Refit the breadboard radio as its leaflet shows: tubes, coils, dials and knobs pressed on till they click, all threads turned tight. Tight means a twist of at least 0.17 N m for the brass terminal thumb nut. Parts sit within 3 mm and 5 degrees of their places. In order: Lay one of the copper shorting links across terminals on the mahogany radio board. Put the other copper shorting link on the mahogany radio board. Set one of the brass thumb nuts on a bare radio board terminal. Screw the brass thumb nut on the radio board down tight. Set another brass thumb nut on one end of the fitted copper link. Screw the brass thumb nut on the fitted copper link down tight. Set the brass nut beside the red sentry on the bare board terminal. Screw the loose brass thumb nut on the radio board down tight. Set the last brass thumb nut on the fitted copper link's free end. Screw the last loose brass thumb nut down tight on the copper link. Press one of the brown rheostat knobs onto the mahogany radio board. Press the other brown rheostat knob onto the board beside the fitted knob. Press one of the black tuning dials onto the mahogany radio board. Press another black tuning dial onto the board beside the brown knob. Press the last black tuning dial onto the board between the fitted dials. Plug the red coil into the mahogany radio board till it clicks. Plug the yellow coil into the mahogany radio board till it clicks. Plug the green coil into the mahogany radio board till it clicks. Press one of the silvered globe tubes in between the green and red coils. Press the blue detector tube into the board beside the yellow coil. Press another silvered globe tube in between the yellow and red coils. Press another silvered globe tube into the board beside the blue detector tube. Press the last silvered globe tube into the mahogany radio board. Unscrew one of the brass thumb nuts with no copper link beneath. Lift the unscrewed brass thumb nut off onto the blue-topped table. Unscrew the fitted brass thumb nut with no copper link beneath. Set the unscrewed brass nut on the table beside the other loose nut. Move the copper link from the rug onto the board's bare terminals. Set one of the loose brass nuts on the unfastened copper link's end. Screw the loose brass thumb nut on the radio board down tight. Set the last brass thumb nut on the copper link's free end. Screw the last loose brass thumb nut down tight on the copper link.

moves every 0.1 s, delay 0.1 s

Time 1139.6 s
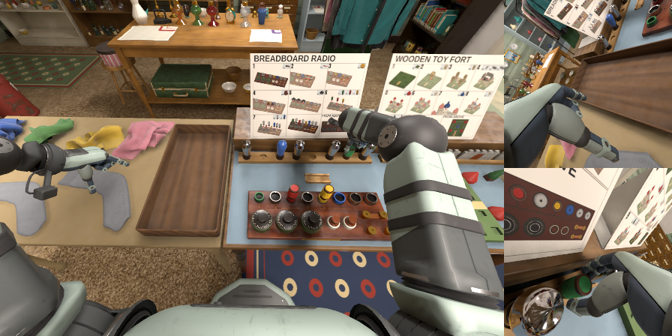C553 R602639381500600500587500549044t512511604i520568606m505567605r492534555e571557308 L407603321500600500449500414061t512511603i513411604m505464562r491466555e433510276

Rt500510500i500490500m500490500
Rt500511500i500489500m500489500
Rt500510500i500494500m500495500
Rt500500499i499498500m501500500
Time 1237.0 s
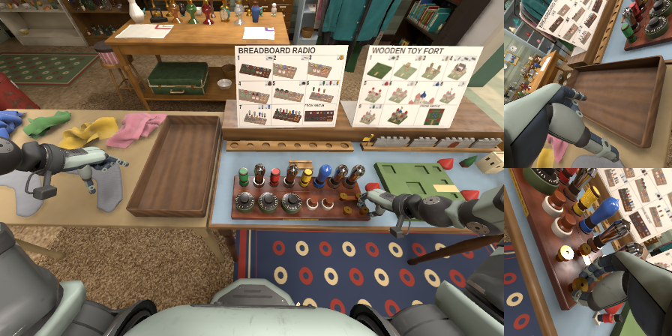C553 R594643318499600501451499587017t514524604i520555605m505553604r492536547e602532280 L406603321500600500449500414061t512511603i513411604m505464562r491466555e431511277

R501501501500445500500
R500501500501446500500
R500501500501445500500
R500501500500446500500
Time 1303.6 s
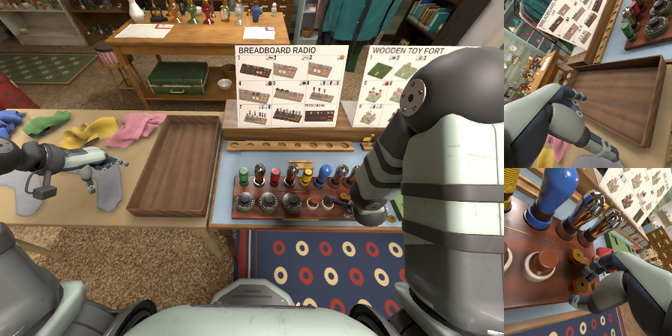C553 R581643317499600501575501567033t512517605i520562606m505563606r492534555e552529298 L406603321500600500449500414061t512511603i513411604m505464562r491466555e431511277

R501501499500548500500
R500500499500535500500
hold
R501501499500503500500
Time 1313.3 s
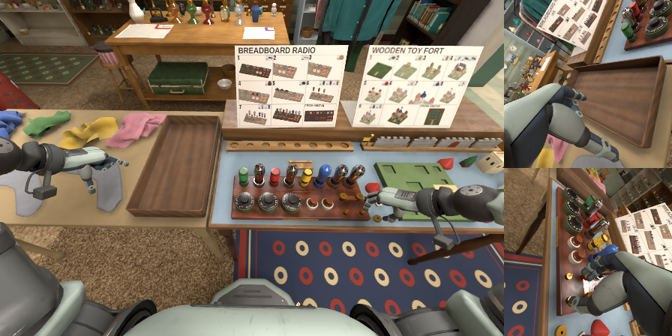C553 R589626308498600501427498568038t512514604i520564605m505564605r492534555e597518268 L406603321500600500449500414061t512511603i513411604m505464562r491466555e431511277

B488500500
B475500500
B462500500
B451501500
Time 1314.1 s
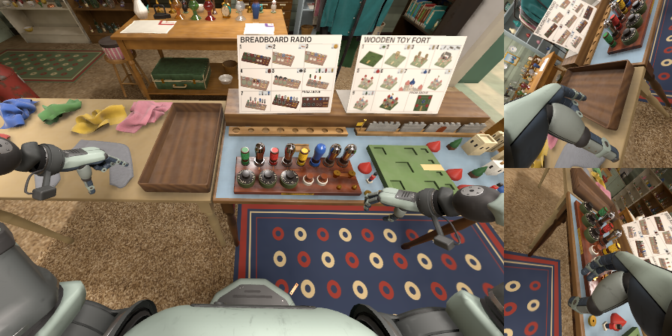C553 R589625308498600501427498568038t512514604i520564605m505564605r492534555e597518264 L406603321500600500449500414061t512511603i513411604m505464562r491466555e431511273

B441501500
B448501501
B457500501
B468500500
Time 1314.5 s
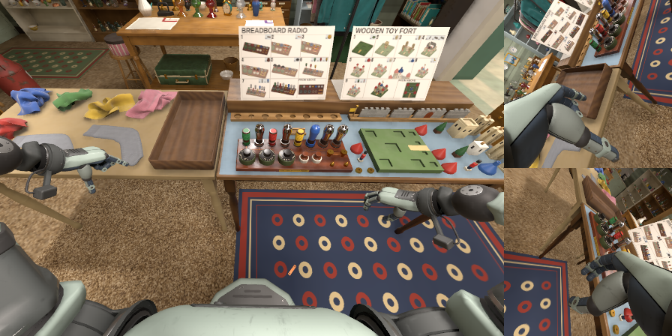C553 R589625308498600501427498568038t512514604i520564605m505564605r492534555e597518269 L406603322500600500449500414061t512511603i513411604m505464562r491466555e431511278

B482500500
hold
hold
hold
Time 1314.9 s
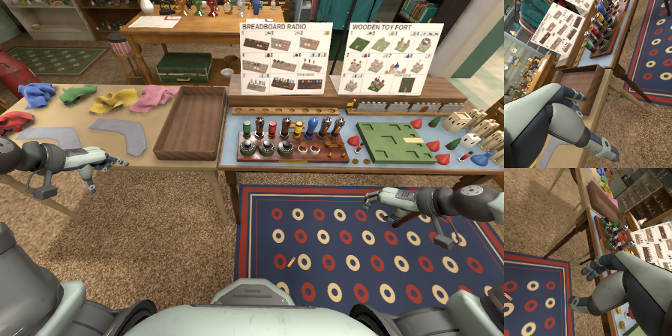C553 R590625308498600502427497568038t512514604i520564605m505564605r492534555e598518269 L406603322500600501449500414061t512511603i513411604m505464562r491466555e431511278

hold
hold
hold
hold
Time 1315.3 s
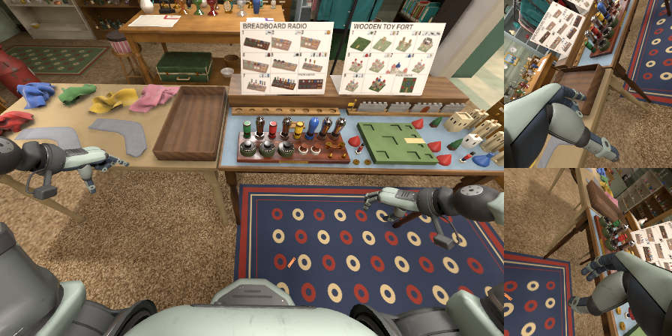C553 R590625308498600501427498568038t512514604i520564605m505564605r492534555e598518268 L406603321500600500449500414061t512511603i513411604m505464562r491466555e432511277

hold
R501502499 L501501499
R501505499e496501500 L501504499e494506501
R501509499e496505500 L501508499e495510500
R501512499e496509500 L501511499e495513500
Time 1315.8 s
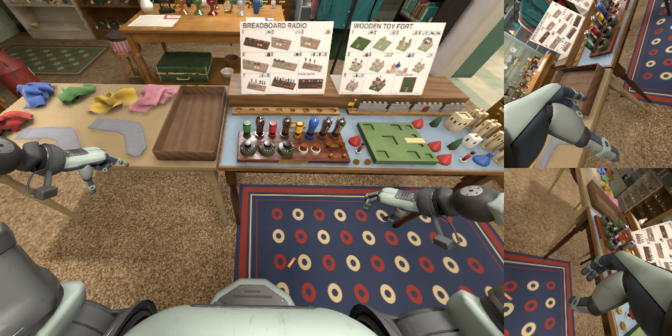C553 R590626308498600501427498568038t512514604i520564605m505564605r492534555e598518268 L406604321500600500449500414061t512511603i513411604m505464562r491466555e432510277

R501514499e496511500 L501514499e495516500
R501518499e496514500 L501517499e495519500
R501521500e496518500 L502521499e495522500
R501524500e497520501 L502523499e494524501
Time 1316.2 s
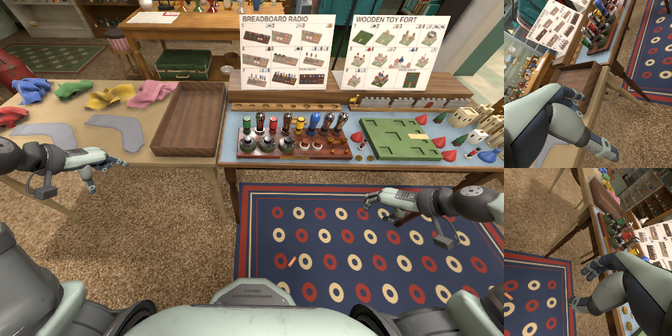C553 R590626308498600501427498568038t512514604i520564605m505564605r492534555e598517268 L406604321500600500449500414061t512511603i513411604m505464562r491466555e431510277

R501527499e498522502 L501526499e493525503
R501527499e499521503 L501526499e493525503
R501525499e498520502 L501524499e494524502
R502522499e496518501 L501521499e495523500
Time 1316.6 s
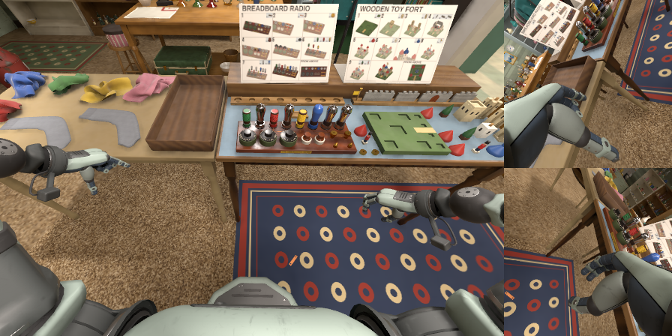C553 R589627308498600501427498568038t512514604i520564605m505564605r492534555e598518269 L406605321500600500449500414061t512511603i513411604m505464562r491466555e431510278

R501521499e496518500 L501520498e495523500
R501521499e496518500 L501521499e495523500
R501522500e497518500 L501521499e495523500
R501523499e497519500 L501522499e495523501
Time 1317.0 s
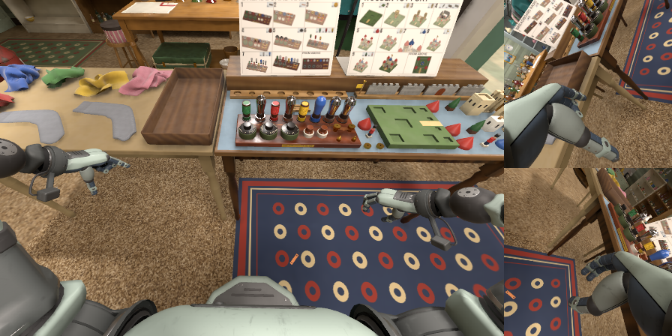C553 R589627308498600501427498568038t512514604i520564605m505564605r492534555e598518269 L406605321500600500449500414061t512511603i513411604m505464562r491466555e431510278

R501522499e496518500 L501521499e496523500
R501522499e496519500 L501522499e495523500
R501521500e496518500 L501520499e496523500
R501523500e497519500 L501522499e495523501
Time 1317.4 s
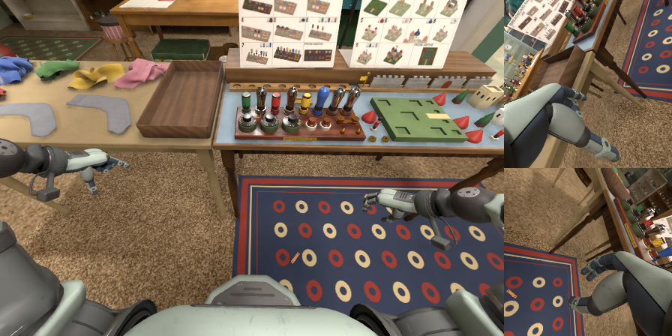C553 R589627308498600501427498568038t512514604i520564605m505564605r492534555e598518269 L406605321500600500449500414061t512511603i513411604m505464562r491466555e431510278

R501522499e497519500 L501521499e495523501
R501522499e497518500 L501521499e495523500
R501521499e496518500 L501520499e496522500
R501521499e496518500 L501520499e496522500
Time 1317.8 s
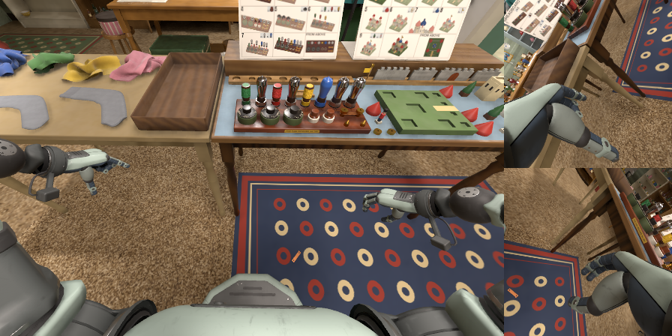C553 R589627308498600501427498568038t512514604i520564605m505564605r492534555e598518269 L406605321500600500449500414061t512511603i513411604m505464562r491466555e430510278

R501523499e497519501 L501522499e495523501
R500521500e496518500 L501520499e496522500
R500522500e497519500 L501522499e495523500
R501522499e497519500 L501521500e496523500
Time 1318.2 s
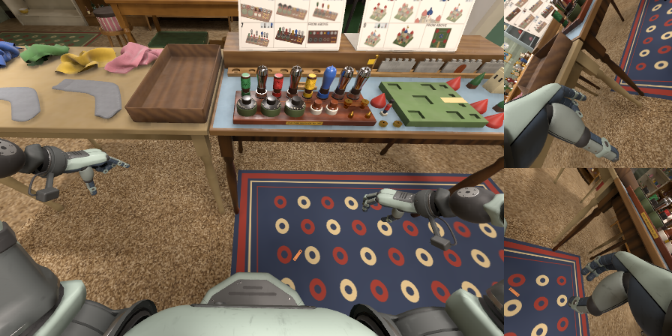C553 R589627308498600501427498568038t512514604i520564605m505564605r492534555e598519269 L406605321499600500449500414061t512511603i513411604m505464562r491466555e430511278

R501524499e498520501 L501523500e495524501
R501523500e497519500 L501521499e496523501
R501521500e496518500 L501521499e496523500
R501521499e496518500 L501521499e496523500
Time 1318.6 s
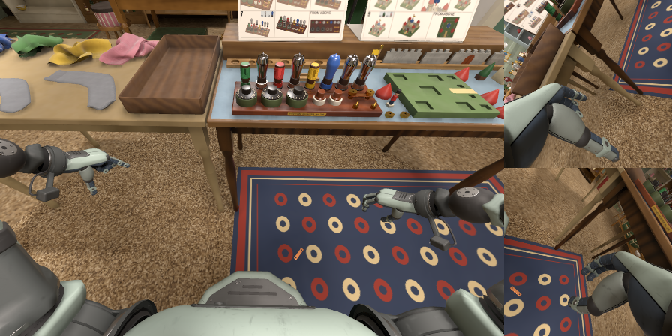C553 R589627308498600501427498568038t512514604i520564605m505564605r492534555e598518269 L406605321500600500449500414061t512511603i513411604m505464562r491466555e430510278

R501523499e497519500 L501522499e495523501
R501523499e497519500 L501521499e496523500
R501522500e497519500 L501521499e496523500
R500521500e497518500 L501521499e496523500
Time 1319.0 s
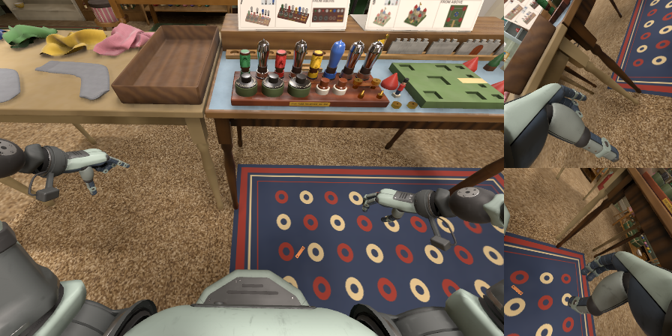C553 R589627308498600501427498568038t512514604i520564605m505564605r492534555e598518269 L406605321500600500449500414061t512511603i513411604m505464562r491466555e430510278

R500521500e497518500 L501521500e496522501
R501521499e497518500 L501520500e496522500
R501522499e497518500 L501521499e496522500
R501522499e497519500 L501521499e496523500
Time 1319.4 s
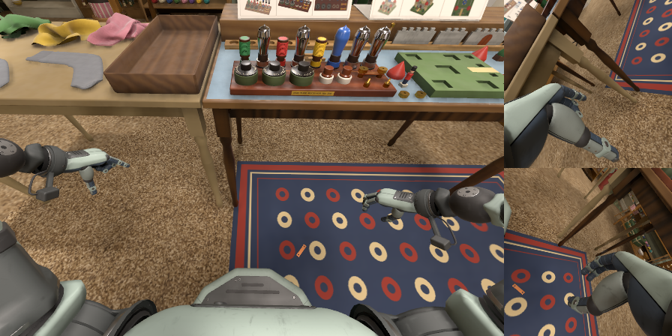C553 R589627308498600501427498568038t512514604i520564605m505564605r492534555e598518269 L406605321500600500449500414061t512511603i513411604m505464562r491466555e430510278

R501523499e497519500 L501522499e496523501
R501523500e497519500 L501521499e496523501
R500522500e497519500 L501521499e496523501
R500522500e497518500 L500521499e496523500
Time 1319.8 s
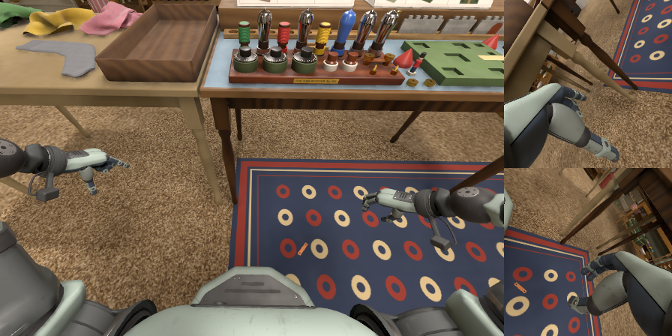C553 R589627308498600501427498568038t512514604i520564605m505564605r492534555e598518269 L406605321500600500449500414061t512511603i513411604m505464562r491466555e430510278

R501520499e496517499 L500519500e496522499
R501517499e495516497 L501517500e497521498
R501514499e494512497 L501513500e498518498
R501511500e496508499 L501510499e497513499
